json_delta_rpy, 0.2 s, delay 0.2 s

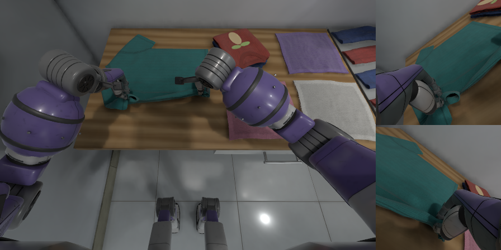R 496 -45 799, -7 0 -100, 100 0 -7, 0, tips 16 44 122, 19 59 125, 4 55 123, -13 54 122. L 458 216 826, -8 0 -100, -100 1 8, 0, tips 16 -45 122, 21 -58 125, 4 -54 124, -12 -51 122. Base. Head 0 66. Camera 155 0 1262, 41 0 -91, 0 -100 0

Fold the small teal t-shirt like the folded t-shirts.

{"right": {"position": {"x": 6.1, "y": 0.3, "z": 5.6}, "rotation": {"roll": 0.0, "pitch": 2.3, "yaw": 0.0}}, "left": {"position": {"x": 17.9, "y": 1.0, "z": 11.7}, "rotation": {"roll": 0.0, "pitch": 2.2, "yaw": 0.0}}}
